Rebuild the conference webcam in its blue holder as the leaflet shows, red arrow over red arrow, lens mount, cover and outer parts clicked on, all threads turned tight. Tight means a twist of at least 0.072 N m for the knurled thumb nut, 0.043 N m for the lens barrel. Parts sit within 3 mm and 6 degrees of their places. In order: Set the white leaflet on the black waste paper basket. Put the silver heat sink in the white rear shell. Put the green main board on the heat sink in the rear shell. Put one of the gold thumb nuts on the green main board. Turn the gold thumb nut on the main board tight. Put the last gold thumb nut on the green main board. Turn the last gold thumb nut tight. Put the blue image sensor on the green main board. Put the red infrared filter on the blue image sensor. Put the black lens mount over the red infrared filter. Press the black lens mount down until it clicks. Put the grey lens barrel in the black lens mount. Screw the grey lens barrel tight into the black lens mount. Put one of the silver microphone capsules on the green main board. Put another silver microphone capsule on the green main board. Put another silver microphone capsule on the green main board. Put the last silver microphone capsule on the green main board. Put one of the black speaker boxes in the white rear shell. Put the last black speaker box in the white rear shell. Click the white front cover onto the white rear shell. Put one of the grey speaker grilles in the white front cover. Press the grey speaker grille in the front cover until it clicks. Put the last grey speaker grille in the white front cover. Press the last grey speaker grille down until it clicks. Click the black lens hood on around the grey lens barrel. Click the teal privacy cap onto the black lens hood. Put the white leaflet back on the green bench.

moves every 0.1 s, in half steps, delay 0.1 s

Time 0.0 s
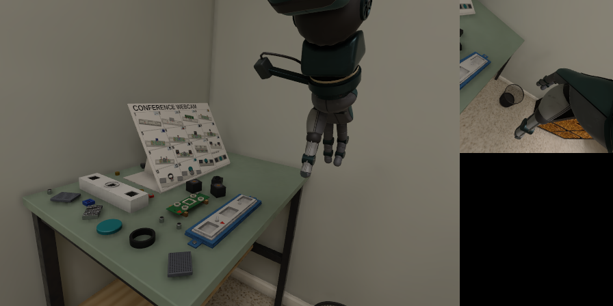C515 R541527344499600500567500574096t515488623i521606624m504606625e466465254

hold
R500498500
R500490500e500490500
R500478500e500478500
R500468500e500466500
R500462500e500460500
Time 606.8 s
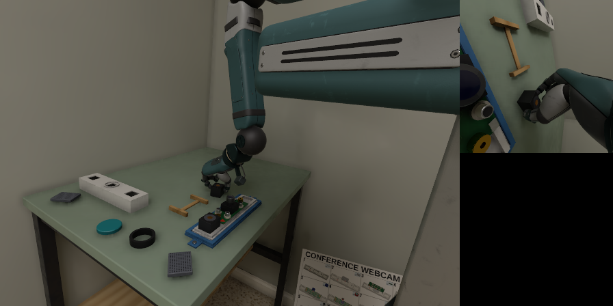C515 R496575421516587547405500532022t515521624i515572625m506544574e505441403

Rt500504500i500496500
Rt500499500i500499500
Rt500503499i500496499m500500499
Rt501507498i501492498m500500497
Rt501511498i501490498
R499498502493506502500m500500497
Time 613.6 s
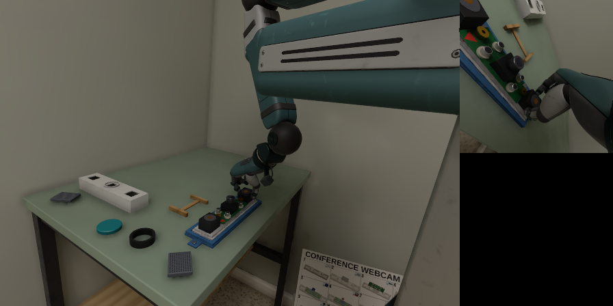C515 R517572407521592533416499554017t516525624i515569626m507545563e514442409

hold
hold
Rt501507499i501492498
Rt500502500i500497500
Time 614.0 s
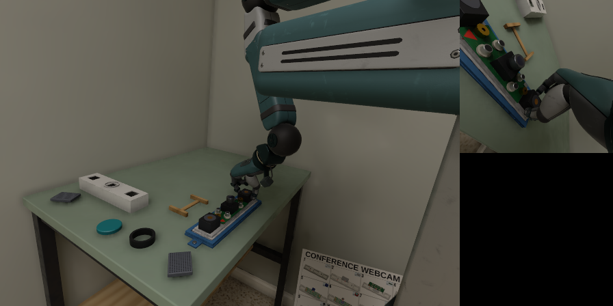C515 R517573408521592533416499554017t515525624i515569626m507545563e514443410

Rt500499500i500501500
Rt500497500i500503500
Rt500496500i500505500
hold
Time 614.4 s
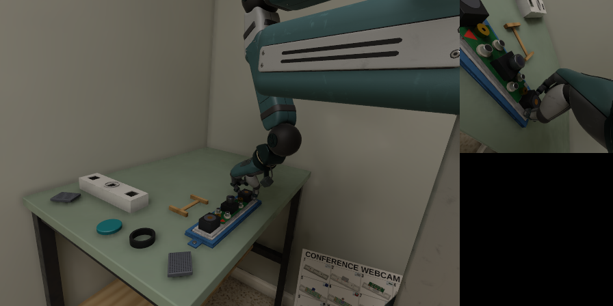C515 R517573408521592533416499554022t515521624i515572626m507545563e514443410

Ri500503500m500499503
Rm500500506
Rm500500506
Rm500500506
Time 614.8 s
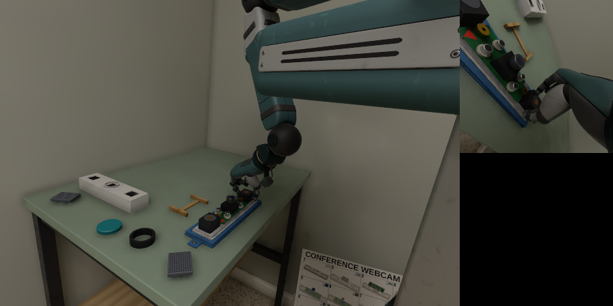C515 R517573408521592533416499554025t515520624i515575626m507544567e514443410

Rm500499505
Rm500499504
hold
hold
R500478500
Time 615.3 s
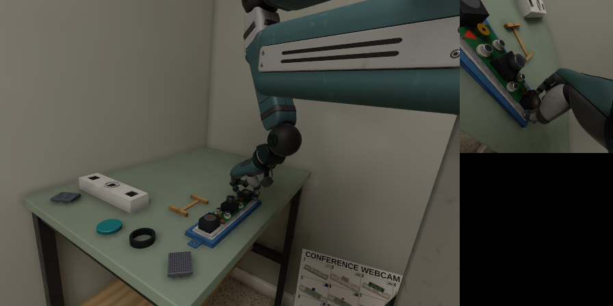C515 R517573408521592533416499554024t515520624i515575626m507543573e514443410

R498458499
R492454500500498500500
R482460499498496501500
R456476501497492503500
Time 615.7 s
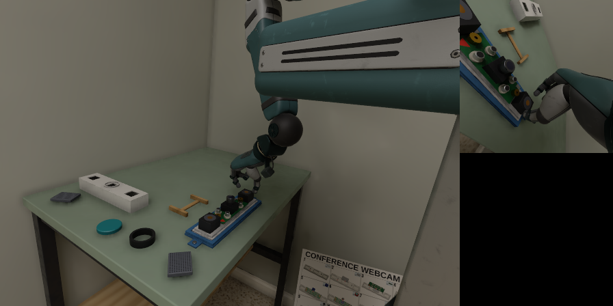C515 R516565407520592533415499553024t515520624i515575626m507543574e514433407

R431490502495488505500t500505500i500494500
R411498501492486506500
R397500500492486506500t500505500i500493500
R390498500492488506500t500504500i500493500
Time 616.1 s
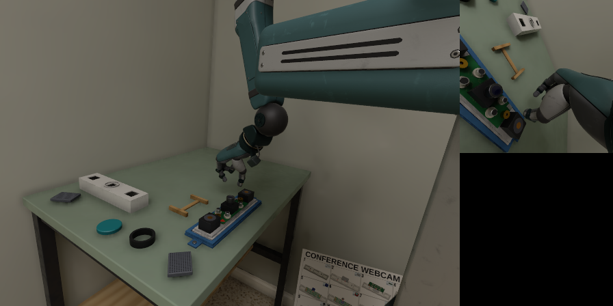C515 R500563408514594531411499546018t515524624i515570626m507543574e505427398

R389498497490490506500t500504500i500493500
R389498497490492506500t500504500i501493500
R389500497490492506500t500504500i501493500
R389498497490494506500t500505500i501493500
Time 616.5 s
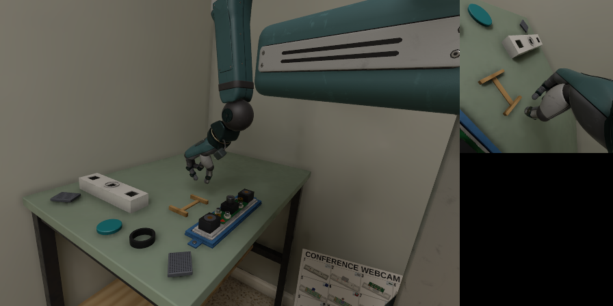C515 R477563408509596525408498539010t516528624i516562626m507543574e496424389

R389498497490496506500i500493500
R389498497490498506500t500505500i501493500
R389500497490498506500t500505500i501494499
R389500497491498504500t500505500
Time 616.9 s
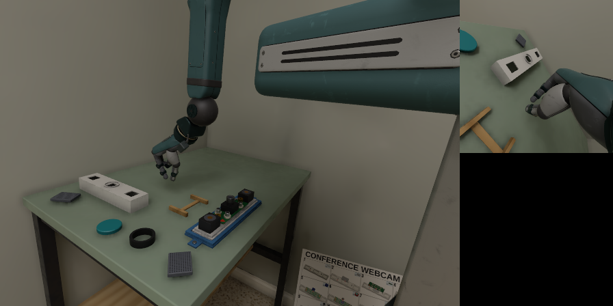C515 R456563408505598519407498537002t516532625i516555626m507543574e492424383

R389498497491500504500t500505500
R391498498491502504500t499505500
R391500498491502504500t499506500
R391498498491502504500t500504499
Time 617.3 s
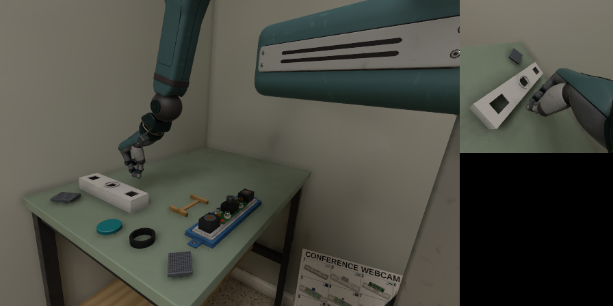C515 R429563408503599511407498537000t515537625i517549625m507543574e485431377

R391498498491504504500t500503499i499500500
R393500498491504504500
R395500499491504504500t500504499i500498500
R411502499493504502500t501506498i501496498m500500498
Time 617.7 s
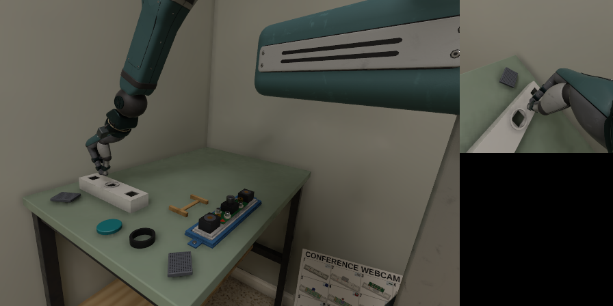C515 R406563408501600504408500540000t515538625i517551625m507543574e481443374

R430506500495504503500m500500497
R456514501497502503500i501496499
R480522499t500504499m500500497
R494516498
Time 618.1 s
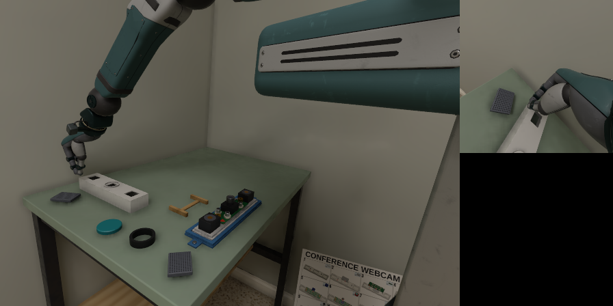C515 R393565408501600500409501542000t515540624i517551626m507543571e479454372

R500506500m500501498
hold
R500500500
hold
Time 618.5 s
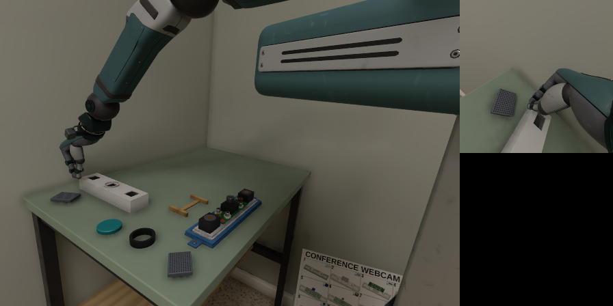C515 R392567408500600500409500542000t515539625i517550625m507544568e479455372

Ri500497499
Rt500504498
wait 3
R501514502t501504499
R503526503
R505532503500502500500i501498499
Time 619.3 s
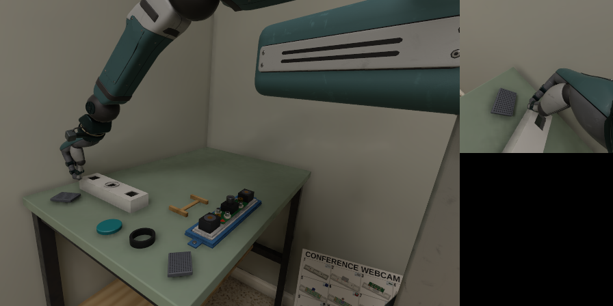C515 R392569408500600500409500542000t515539624i517550625m507544568e479456372

R505530505
R506520510500502500500t501504498
R508506517500504500500t500503499i500501500
R514500526500504500500i500501500m500500501
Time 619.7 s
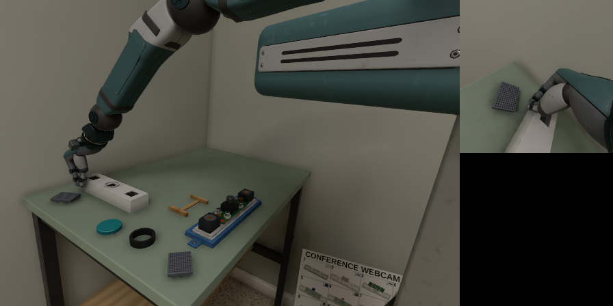C515 R393574410500600500410500543000t515538624i518548625m507544568e480462373

R516500533500506500500t500504499i500500499
R517500536500506500500
R519500536500506500500i500501500
R521500537500506500500
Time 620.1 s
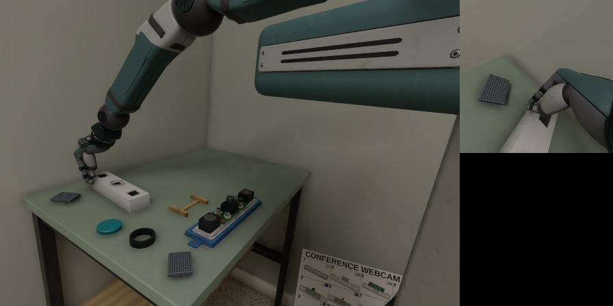C515 R397574417500600500412500547000t515537624i518548625m507544569e481462376

R522500535500506500500t500504498
R524498535500506500500
R524498533500506500500
R527500532500506500500m500500499
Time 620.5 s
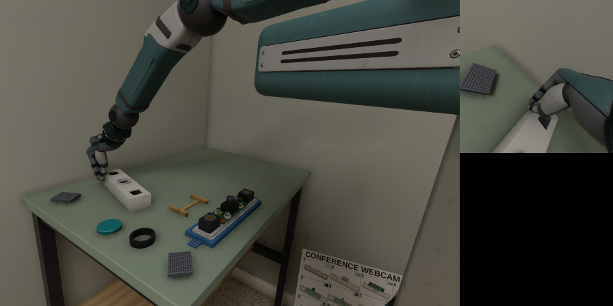C515 R402574425500600500414500551000t515537624i518548625m507544569e484461380

R527500532500506500500t500504499
R527500530500506500500
R529500530500506500500
R532500529500508500500i500502500
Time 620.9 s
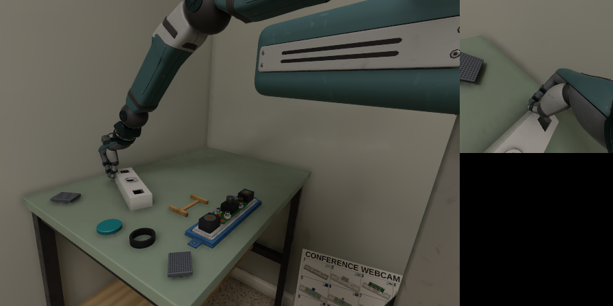C515 R407574430500600500416500555000t515537624i518548625m507544568e485460383

R532500527500506500500i500502500
R533500525500506500500t500503499i500502500
R533498523500506500500i500502500
R535500524500506500500i500502500
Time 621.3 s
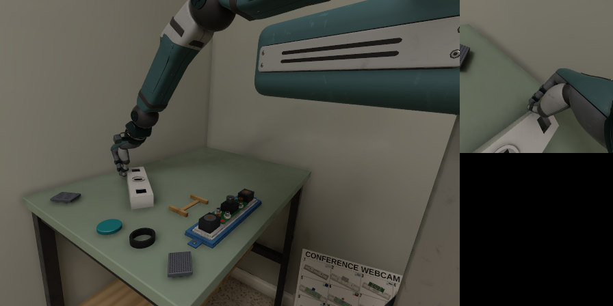C515 R414574436500600500419500559000t515537624i518548625m507544568e488457386

R536500522500506500500i500502500
R536500520500506500500i500502500
R536500520500506500500i500502500
R539500518498506499500i500502500
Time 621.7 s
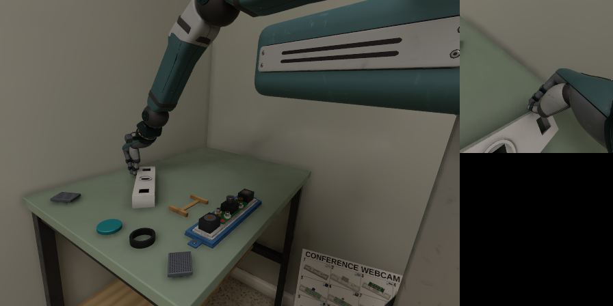C515 R421574440500600500422500563000t515537624i518548625m507544568e490454389

R540500515498506499500i500502500
R538498514500506500500
R538500512500506500500
R540500513500506500500
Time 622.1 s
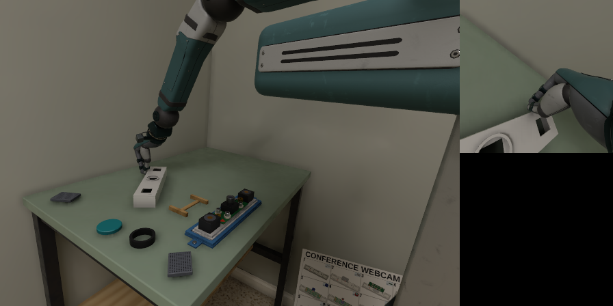C515 R431574443500600500426500567000t515537624i518548625m507544568e493450393

R541500511500506500500
R539500508500504500500
R540500504501504498500
R542500505500506500500
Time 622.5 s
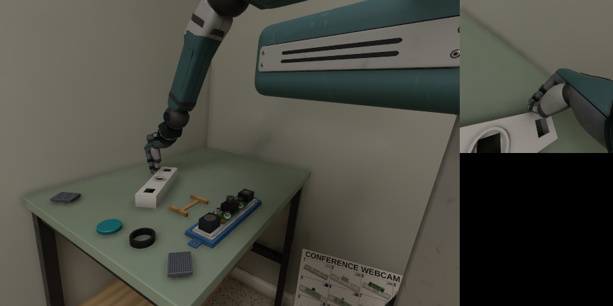C515 R439574445500600500428500570000t515537624i518548625m507544568e496446396

R542500505500506500500
R541500503498506499500
R539500500i500503500
R540500498500504500500
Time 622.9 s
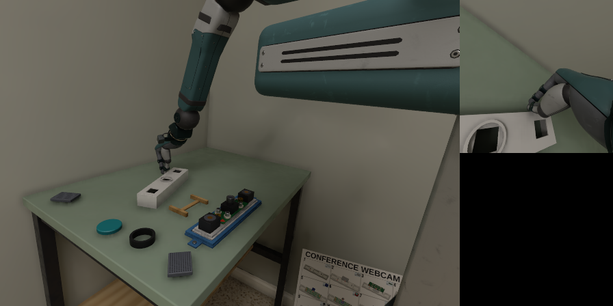C515 R447574446500600500431500573000t515537624i518548625m507544568e498444397

R540500498500504500500
R534500497500504500500i500502500
R528500497500504500500i500502500
R524500496
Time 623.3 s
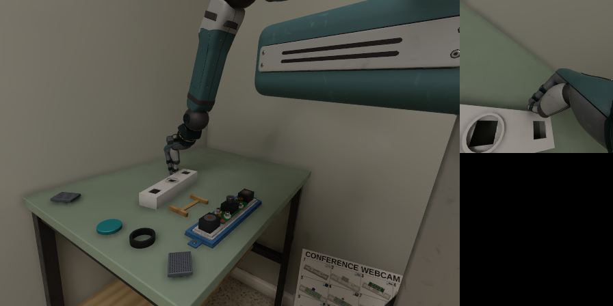C515 R455574445500600500434500575000t515537624i518548625m507544568e501441399

R522500495
R524500496498502499500
R522500495500504500500
R522500495
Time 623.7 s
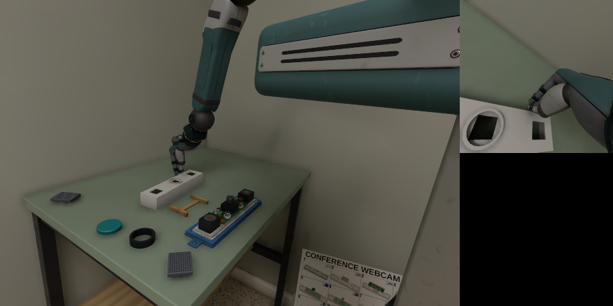C515 R459574444500600500435500576000t515537624i518548625m507544568e502439400

R518500494500502500500
R511500497
hold
hold
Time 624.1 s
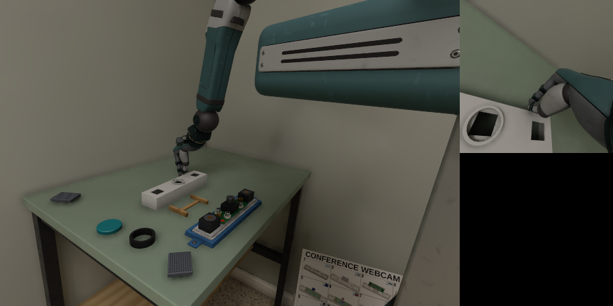C515 R462574443500600500436500577000t515537624i518548625m507544568e503438401

hold
R497500503
R492498506
R490486506
R493474502
